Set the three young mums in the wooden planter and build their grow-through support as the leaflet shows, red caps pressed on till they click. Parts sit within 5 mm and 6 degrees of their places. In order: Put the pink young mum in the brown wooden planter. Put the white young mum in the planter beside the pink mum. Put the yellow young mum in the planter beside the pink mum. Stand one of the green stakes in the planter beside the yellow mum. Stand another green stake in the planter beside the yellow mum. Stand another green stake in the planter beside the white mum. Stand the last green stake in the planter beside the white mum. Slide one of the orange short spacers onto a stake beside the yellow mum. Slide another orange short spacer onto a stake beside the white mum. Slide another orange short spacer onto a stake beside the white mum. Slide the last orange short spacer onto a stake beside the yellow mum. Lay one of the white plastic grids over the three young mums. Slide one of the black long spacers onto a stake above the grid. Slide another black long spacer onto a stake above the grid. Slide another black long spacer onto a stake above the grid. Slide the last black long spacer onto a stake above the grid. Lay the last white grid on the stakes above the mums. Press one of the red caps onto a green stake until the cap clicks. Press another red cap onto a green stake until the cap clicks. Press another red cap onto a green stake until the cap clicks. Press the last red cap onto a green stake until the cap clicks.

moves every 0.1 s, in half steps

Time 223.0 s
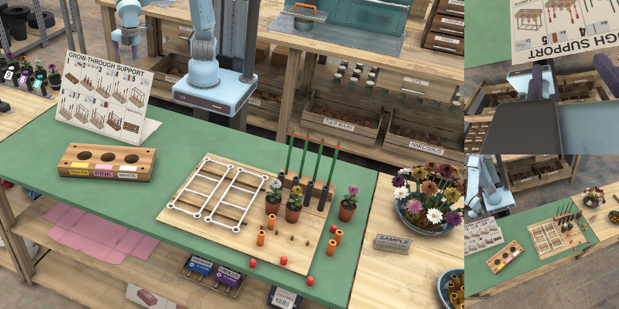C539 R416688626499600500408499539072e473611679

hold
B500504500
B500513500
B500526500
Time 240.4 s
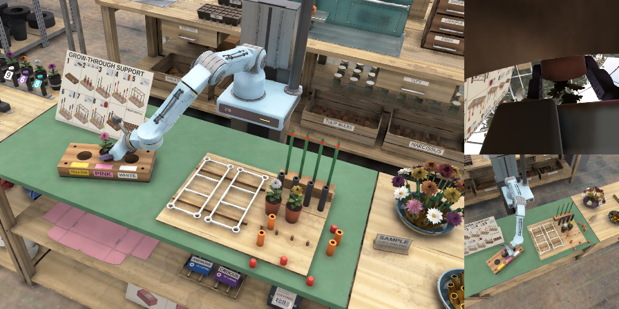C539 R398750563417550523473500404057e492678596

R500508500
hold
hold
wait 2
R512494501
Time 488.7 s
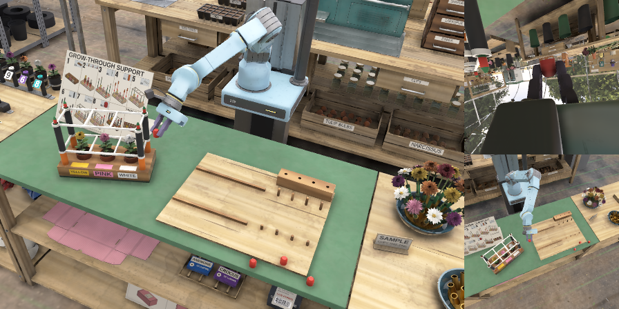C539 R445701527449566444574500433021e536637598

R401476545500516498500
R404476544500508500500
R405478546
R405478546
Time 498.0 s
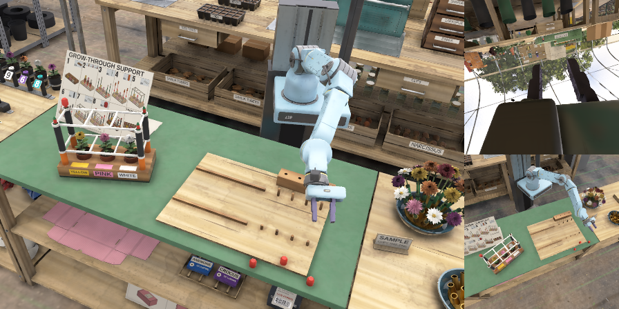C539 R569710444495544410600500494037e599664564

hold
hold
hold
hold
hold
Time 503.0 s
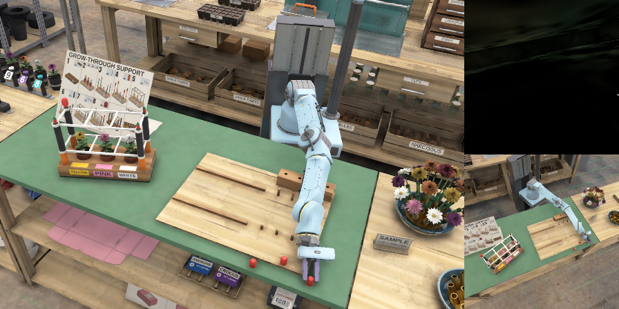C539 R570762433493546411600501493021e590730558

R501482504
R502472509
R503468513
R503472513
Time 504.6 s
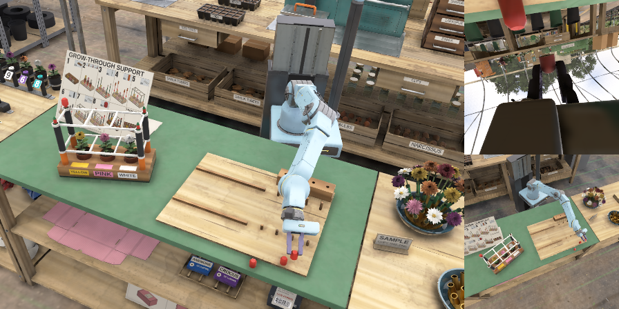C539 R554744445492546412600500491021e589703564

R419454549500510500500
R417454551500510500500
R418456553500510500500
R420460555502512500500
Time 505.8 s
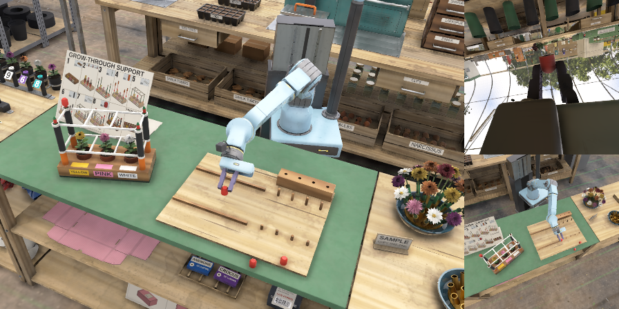C539 R502719484471546416594500467021e574673582

R425472569502510498500
R424472571502510500500
R425474569500510500500
R424474571500508500500
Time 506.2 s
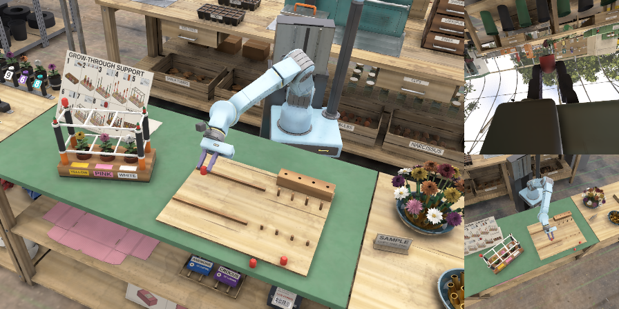C539 R486713500465547419592500460021e567668589

R424474573500508500500
R424474573500510500500
R426474571500510500500e471492520
R428472572500508500500e471494520
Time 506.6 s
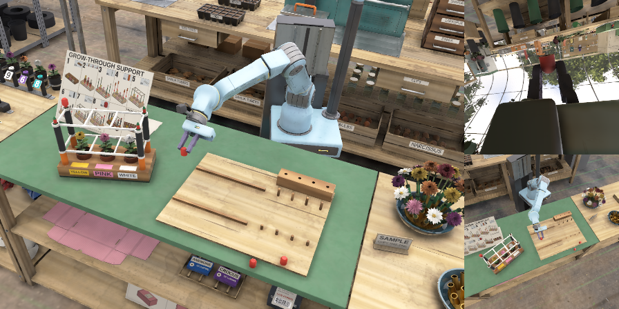C539 R469707516459547422589500454021e560665594

R426472573500508500500
R426474573500510500500
R428476574500510500500
R430474574500508500500
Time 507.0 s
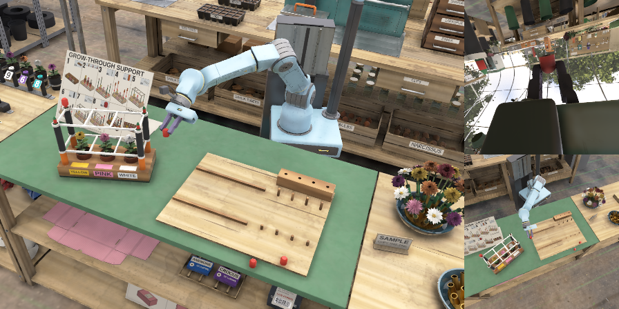C539 R453702532454547425586500448021e552665599

R429474576500506500500
R435474569500504500500
R443478561
R459484544
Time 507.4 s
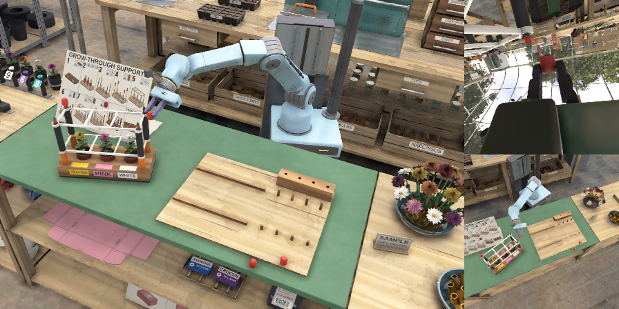C539 R439696547452547426584500445021e543665605

R475490527
R489494512
hold
hold
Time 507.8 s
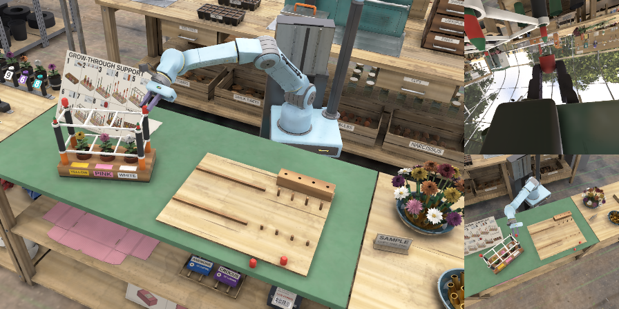C539 R436695551452547426584500445021e540666607

hold
hold
R495502493
R489506483
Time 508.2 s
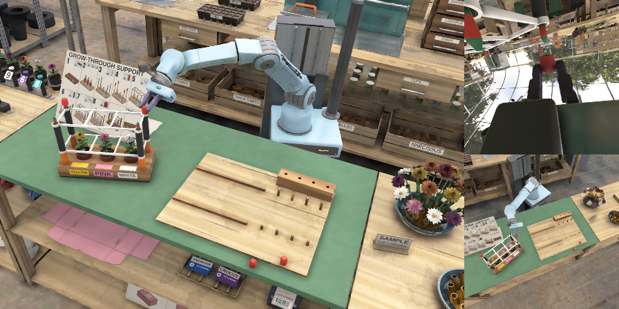C539 R435695550452547426584500445021e540666607

R482512473
R479514466
R480516469502500500500
R485516478
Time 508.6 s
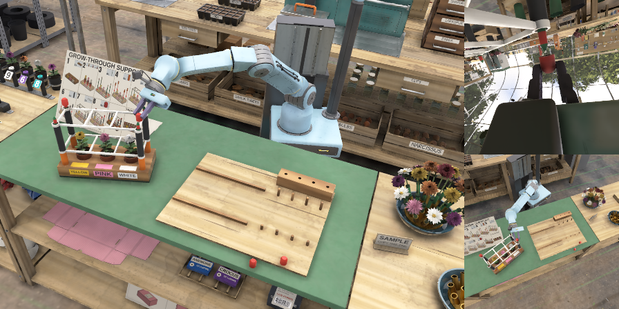C539 R431698543452548426584501446021e535673603

R490518490
R497522495
R500522498
R500522498
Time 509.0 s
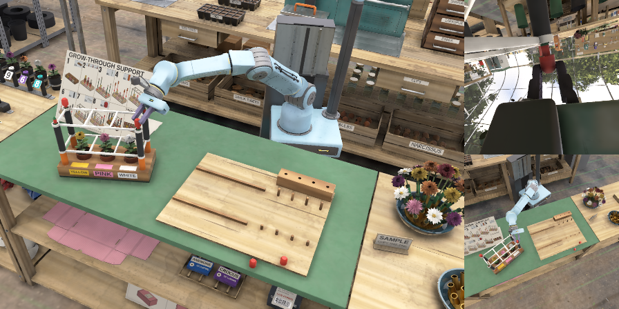C539 R430703543452547426584501445021e534675602

R498518498
R498520498
R497522497
hold
hold
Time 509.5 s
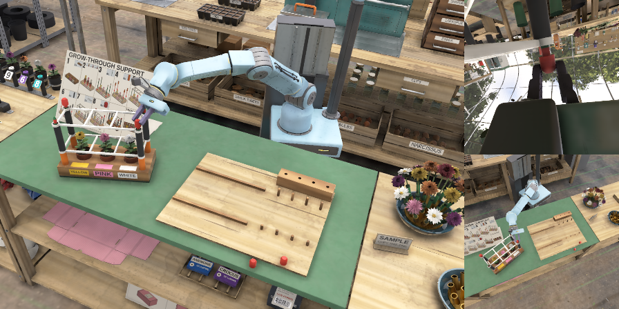C539 R430703542451546426584501446021e534675602

R498514500
R500508500
R500506500
R500504500502500498510
R500504500502500498509
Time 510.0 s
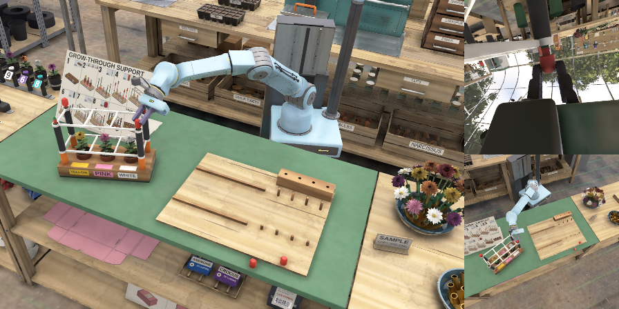C539 R430703543452547426584501446022e534675602

hold
hold
R500498500
R502494509
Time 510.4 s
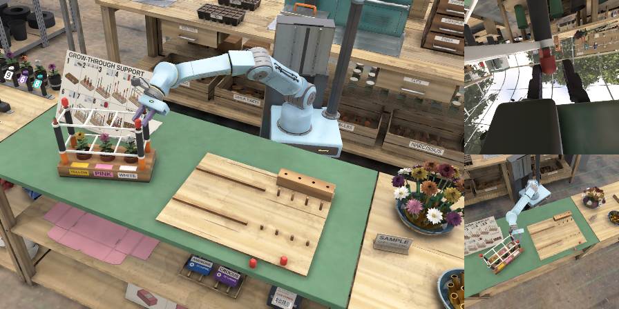C539 R430703543452548426584501446030e534675602

R507488522
R519478535
R532476538e536460514
R549482528
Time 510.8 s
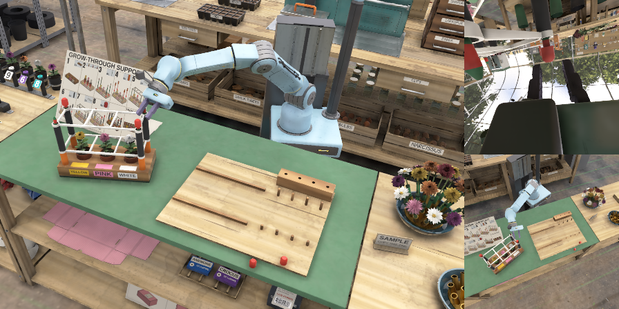C539 R434699549452548426584501445030e539669605

R560496506500496498507
R572512480502492498500
R581524459502490498500
R587532444502488498500
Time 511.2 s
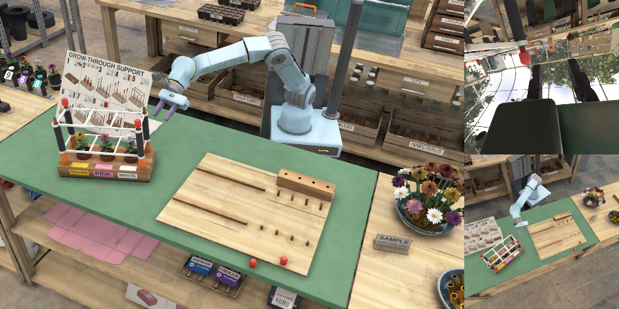C539 R450701546456548425586500450037e550661606

R581536441502488498500
R577538440502488498500
R578540436503486497500
R576538435504486499500
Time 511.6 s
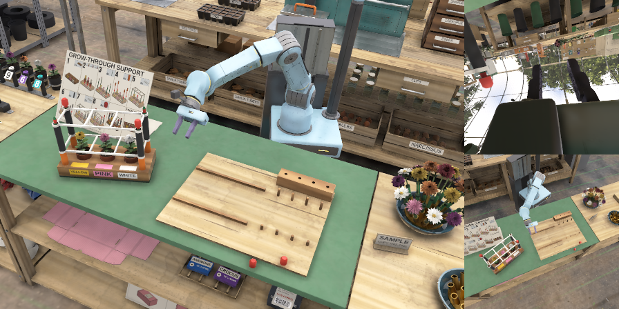C539 R467709533464550422591500458037e558659603

R574540435504486499500
R574540435502486498500
R574540435502486498500
R575542433502488498500e528518465
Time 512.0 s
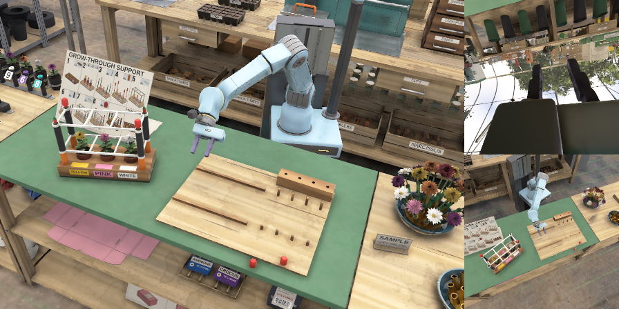C539 R483718518472553419595501468037e563661598

R574540435502488498500
R574540435504486499500
R572538436504486499500
R573540433502486498500
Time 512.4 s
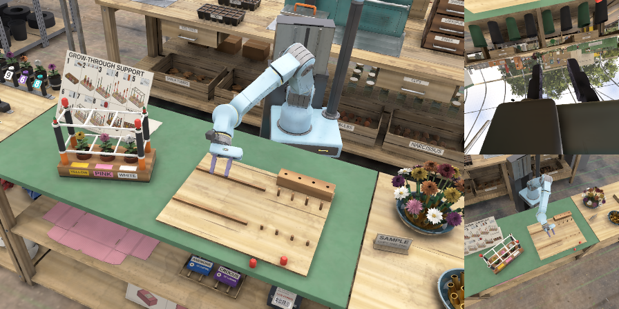C539 R499727504481555419597500477037e569666591

R572540434502486498500
R574540435502486498500
R574538435502488500500
R574540437504488501500
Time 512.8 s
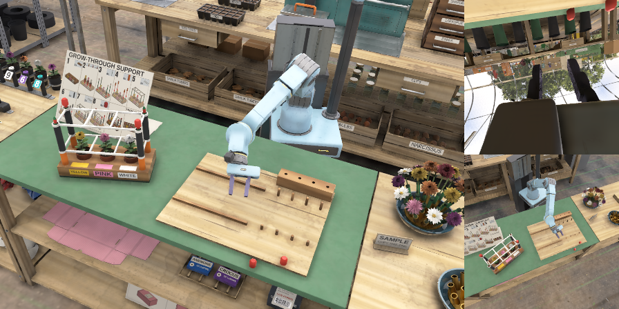C539 R515735489489557418599500487037e574672583

R574538437504486499500
R574538437502486498500
R576538437502486500500
R578538436504486501500
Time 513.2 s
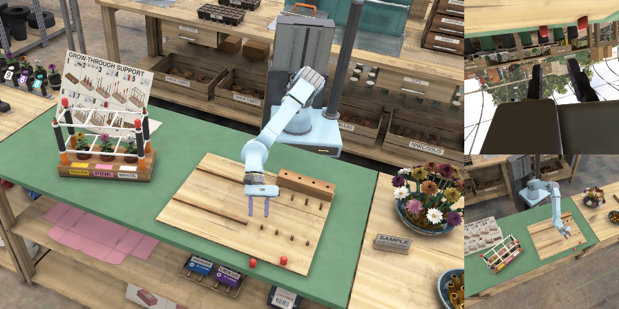C539 R532744475498559419600500498037e578680576

R574536437502488498500
R568534444502492500500e528550467
R561530450502494500500e529548472
R545522463e521534480
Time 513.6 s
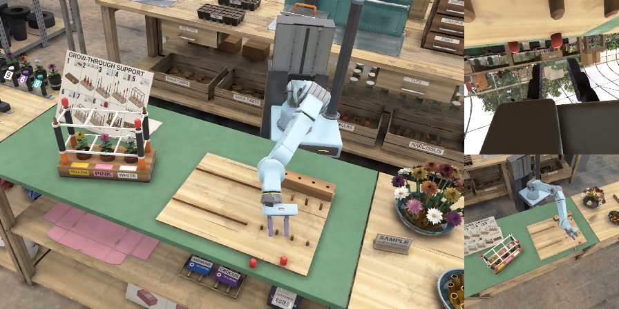C539 R547751462504561421600500505037e584691569

R523514479e511520488
R512504491
R505502497
hold
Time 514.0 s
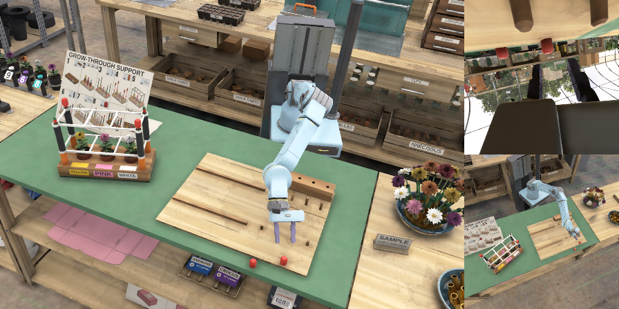C539 R551753459504560420600500505037e586694568

hold
hold
R500506492
R500512484
R498524471
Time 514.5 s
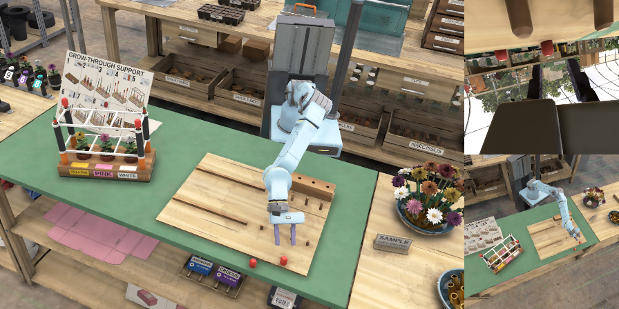C539 R551755458504561420600500505037e585696566

R498530465498500502500
R502532464
R505524470
R505516479
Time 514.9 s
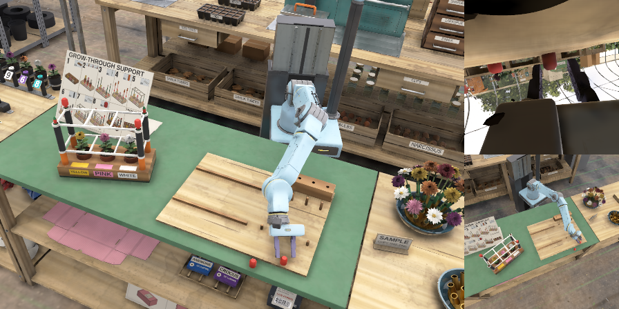C539 R551761450504560420600501505037e583708562

R503510486
hold
hold
R500500500500500500463
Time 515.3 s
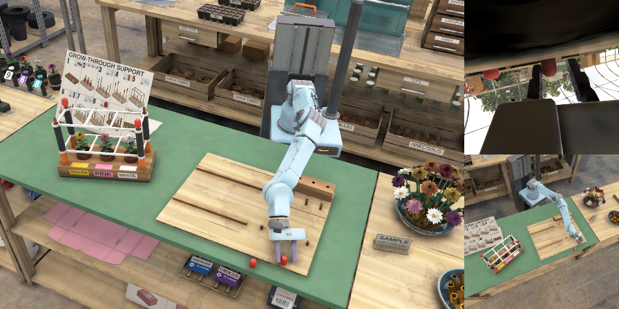C539 R552762449504560420600501505037e583711562

hold
hold
hold
hold
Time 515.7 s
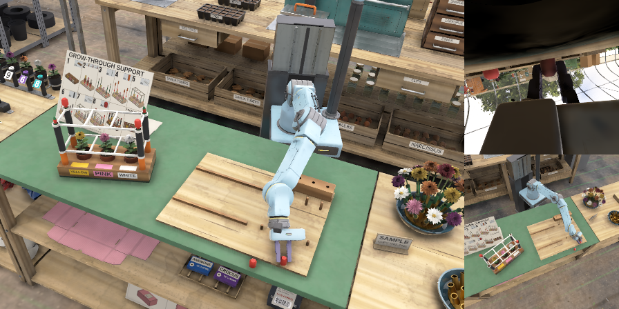C539 R552762449504560420600501505021e583711562

hold
hold
R500492502
R501484504
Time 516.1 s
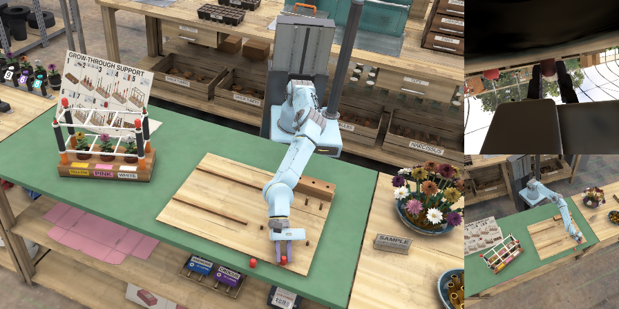C539 R551761449504560420600501505021e583710562

R502472509
R501464513
R499470514
R500480510
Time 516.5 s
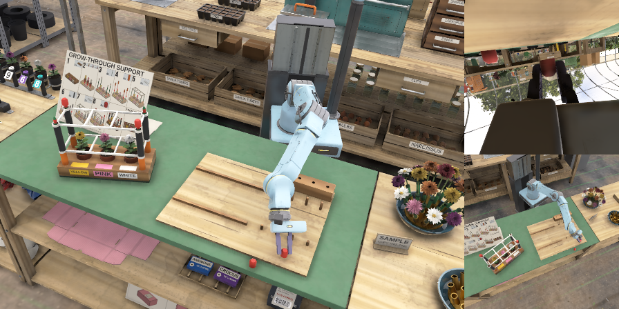C539 R551755451504560420600501505021e584704564

hold
hold
hold
hold
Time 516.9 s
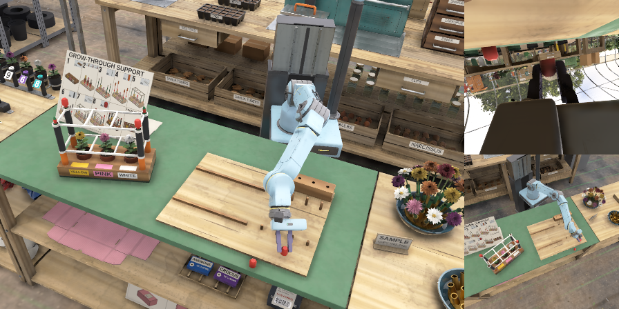C539 R552754452504560420600501505021e584703564

R492496508
R481490518
R467482536
R453476551500502498500
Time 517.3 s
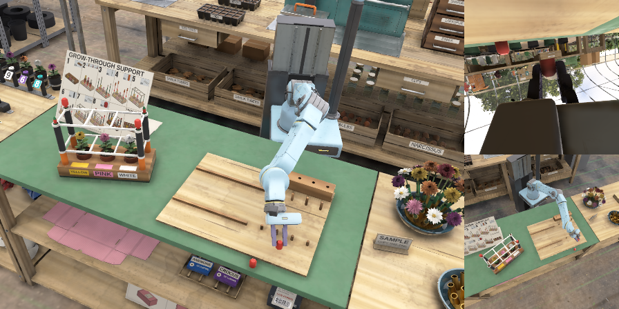C539 R547751457503560420600501505021e583698566

R440468564500506498500e487440530
R433466571502510500500
R430466572502512500500
R428466572500512500500
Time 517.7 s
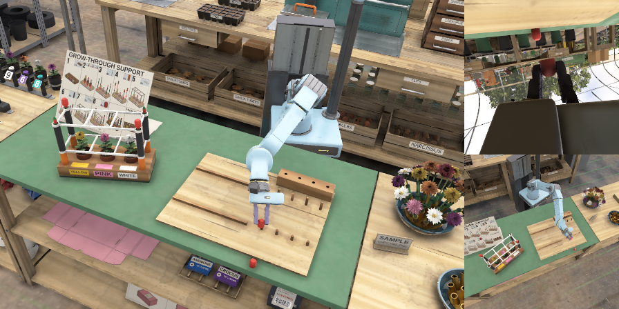C539 R532744473498560420600500497021e580685573

R430466572500512500500
R432464573500512500500
R428466572500514500500
R428466572500514500500
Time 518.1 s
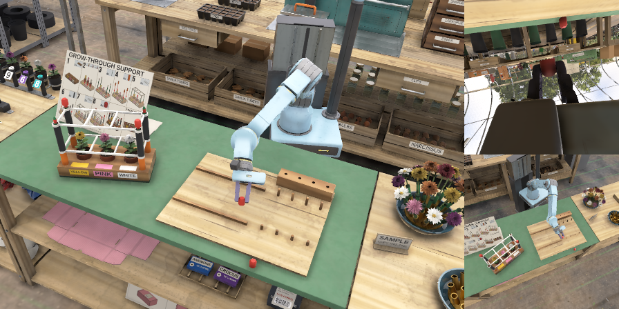C539 R516736489490560420599500488021e575674582

R430466572502512500500
R430464574502512500500
R430466572500512498500
R430466572500512500500
